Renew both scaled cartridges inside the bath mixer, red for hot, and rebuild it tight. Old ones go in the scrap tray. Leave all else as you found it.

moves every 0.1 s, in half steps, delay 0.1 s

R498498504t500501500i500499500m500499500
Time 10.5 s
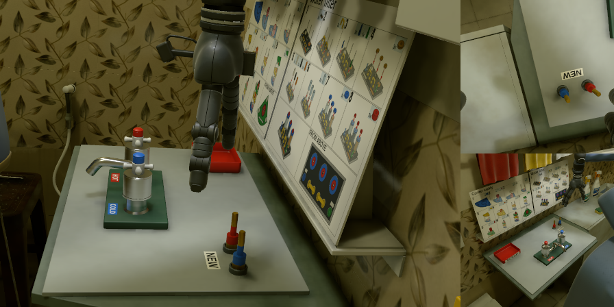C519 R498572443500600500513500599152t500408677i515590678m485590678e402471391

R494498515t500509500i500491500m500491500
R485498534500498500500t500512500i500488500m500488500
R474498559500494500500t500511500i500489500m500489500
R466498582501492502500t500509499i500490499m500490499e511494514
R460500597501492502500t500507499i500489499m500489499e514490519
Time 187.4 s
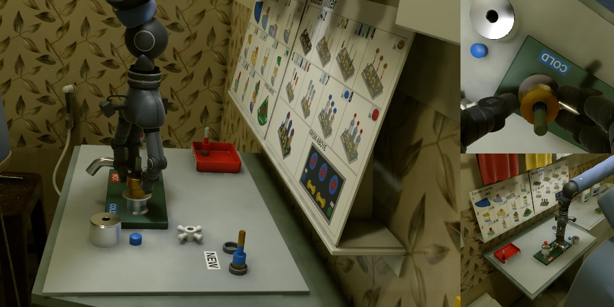C519 R465607502500600500448500585041t500467676i515531678m485531678e431480408

R496498501500600500500
R496498501500598500500
R497500502500598500500e505514494
R497498502498600501500i500499500m500499500
R496496505497598500500t500505500i500495500m500495500e505510496
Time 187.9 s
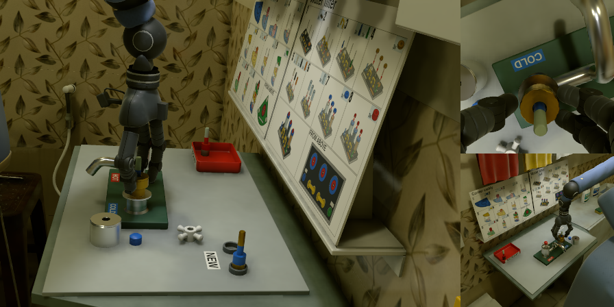C519 R465608502500600500536500593041t500467676i515531678m485531678e432482406

R496498505499598498500e502512493
R497498502499580498500i500495500m500495500
R498498501500542500500t500501500i500499500m500499500
Rt500508497i500494498m500493498
Rt500517494i500487496m500487496
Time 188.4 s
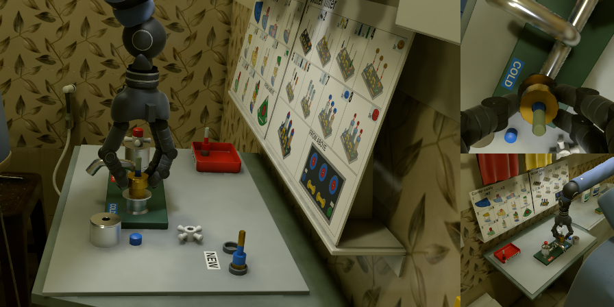C519 R465607502500600500585500553034t500470677i515528678m485527678e433484406

R497500502500482500500t500524491i500481494m500482494
R498498501500446500500i500482494e497496500
R500498503500416500500t500523491i500481494m500482494
R500498503500406500500e496494501
R501498502500406500500
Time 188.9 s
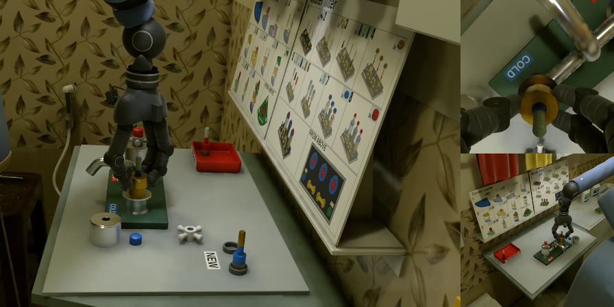C519 R465608502500600500555500584030t500473676i515526678m485525678e433483406

R501498502500404500500e496492501
R501498502500404500500
R500498503500404500500e495492504
R500498503500402500500
R500498503500402500500e495494504
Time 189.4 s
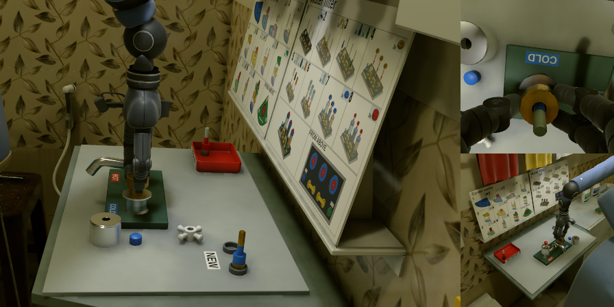C519 R465608502500600500470500595030t500473676i515526678m485525678e431481407

R500498503500400500500
R500498503500400500500e498492504
R500498503500400500500
R500498503500400500500e496490505
R500498503500400500500
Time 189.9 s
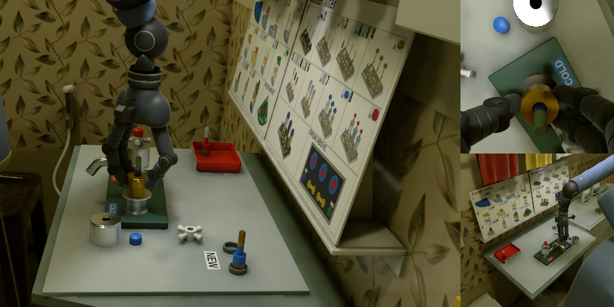C519 R466608503500600500406500534030t500473676i515526678m485525678e431478409

R500498503500402500500e496492505
R500498503500402500500
R500498503500400500500e495492504
R500498503500400500500
R500498503500400500500e494490505
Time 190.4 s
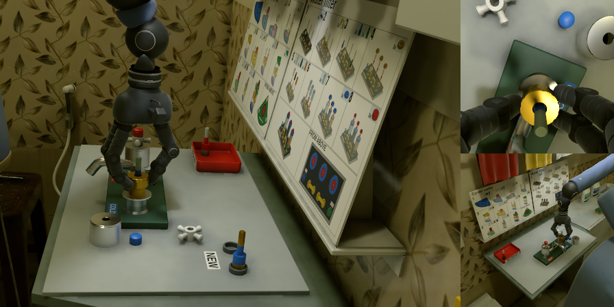C519 R465608503500600500415500447030t500473676i515527678m485526678e430475411

R500498503500400500500
R498498501502400499500e494492502
R498498501502400499500
R498498501500400500500e494492502
R500498500500402500500
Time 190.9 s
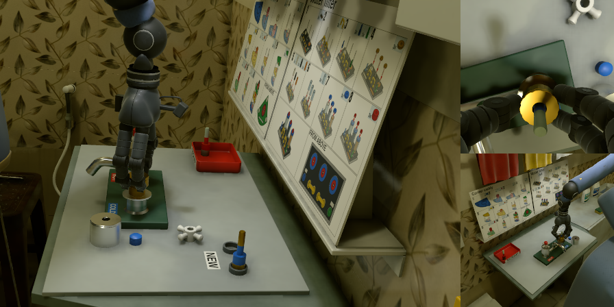C519 R465608503500600500491500400030t500473676i515526678m485525678e428472413

R501498502500402500500e492490503
R500498500500400500500
R501498502500400500500e495490504
R501498502501400502500
R501498502500424500500
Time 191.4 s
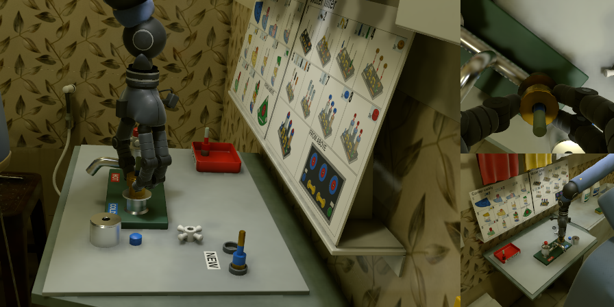C519 R465607503500600499573500432030t500473676i515526678m485525678e426469415

R501498502500462500500e496498498
hold
hold
hold
R498498501500500500500
hold
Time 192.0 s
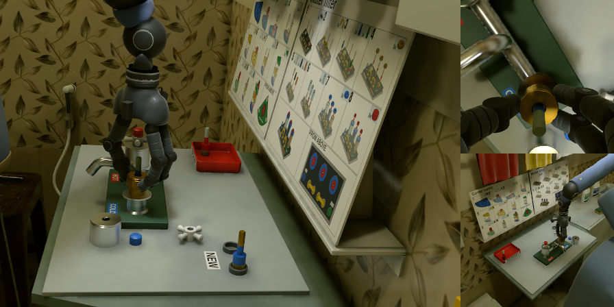C519 R465607503500600499589500453030t500473676i515526678m485525678e426468416

hold
hold
hold
R498498501500500500500
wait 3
R500498503500502500500t500515495i500487496m500489496
R500498503500504500500t500504499i500497499m500497499
R500498503500506500500t500499500i500501500m500501500
R500498503500512500500t500498500i500503500m500502500
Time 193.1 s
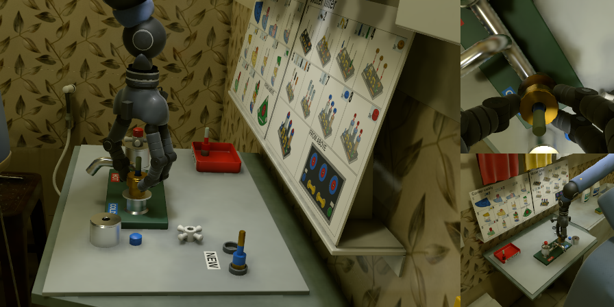C519 R465607503500600500588500453031t500472676i515526678m485525678e426468415

R501498504500542500500t500497500i500503500m500503500
R501498504499576498500e505510494
R500498503499596498500
R500496503499600498500e506512491
R500498503500598500500t500501500
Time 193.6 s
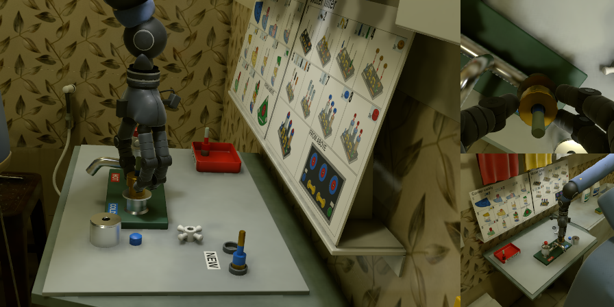C519 R465607503500600500556500417038t500468676i515530678m485529678e427470414

R500498503500598500500t500501500i500501500m500502500e507512492
R500498503500598500500t500499500i500502500
R500496503499600498500t500499500m500502500e506512491
R500498500497598500500
R500498500498598501500e504514492
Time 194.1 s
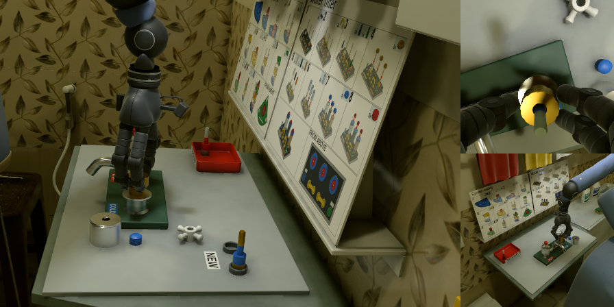C519 R465607503500600500468500405040t500468676i515531678m485531678e428473412

R500498503500598500500
R498498501499598498500e504514489
R498498501499600498500
R498498501499600498500e504512489
R500498500500598500500
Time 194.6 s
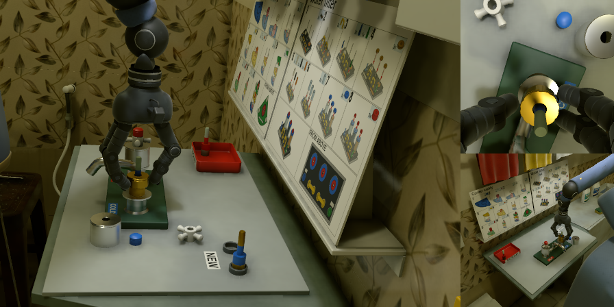C519 R466607503500600500406500467041t500468676i515532678m485531678e429476410

R498496501500598500500e503512490
R497498500498600501500
R497498500497598500500e504512492
R498498501499598498500t500499500
R497496502499598498500e502512489
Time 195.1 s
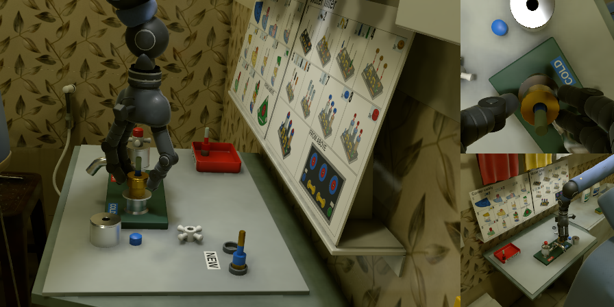C519 R466607502500600500416500554041t500468676i515532678m485531678e431479409

R496498501500600500500e503510490
R496498501500598500500
R497498502500598500500e503514490
R497498502500600500500
R497496502500598500500e502512493
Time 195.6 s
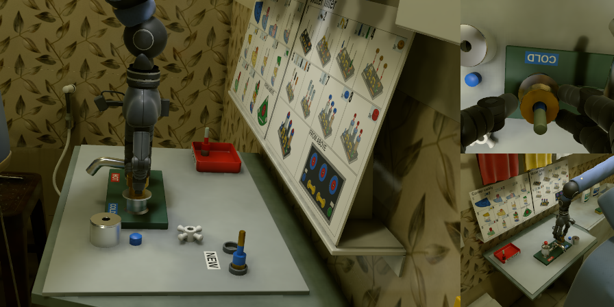C519 R465607502500600500491500600042t500467676i515532678m485531678e431481407

R497498502500598500500
R495498504497600500500t500504500i500495500m500495500e505510494
R495498504497600500500
R498496504500580500500e502510493
R498498501500542500500t500504500i500501500m500501500
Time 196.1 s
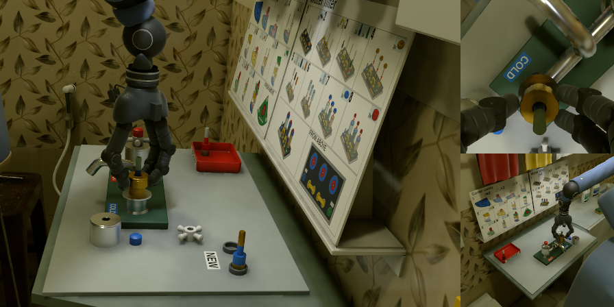C519 R465607502500600499574500568037t500469676i515529678m485529678e433484406

R498500501t500507498i500495498m500495498
Rt500515495i500488496m500488496
R498498504500482500500
R500498503500444500500i500488497m500490498e498500497
R498498501500416500500t500514495i500488497m500490497
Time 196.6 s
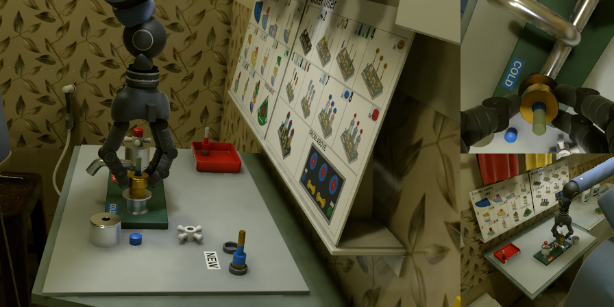C519 R465607502500600499582500557031t500472676i515527677m485526677e433484406

R498498501500406500500t500517494i500486496m500488497e493494498
R500498503501404502500t500520493i500483495m500485496
R500498503501404502500t500521492i500482494m500484495e496492501
R500498503500406500500i500483495
R500498503500404500500e496492501
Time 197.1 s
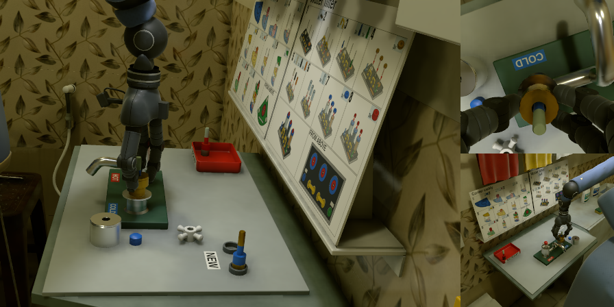C519 R465607502500600500514500599030t500473676i515526677m485525677e432482407

R500498503500402500500
R500498503500400500500e496494501
R500498503500400500500
R500498503500400500500e494492502
R500498503500400500500
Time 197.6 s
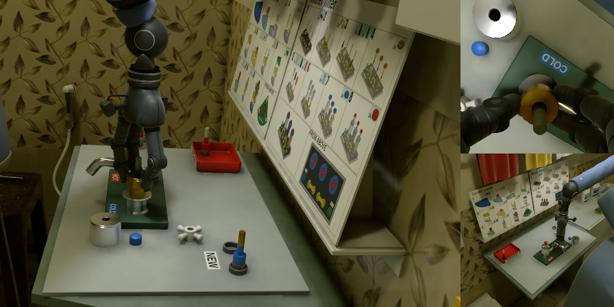C519 R465607503500600500431500573030t500473675i515526677m485525677e431480408

R500498503500402500500e495490504
R500498503500400500500
R500498503500400500500e495490504
R500498503500400500500
R500498503500400500500e495492504
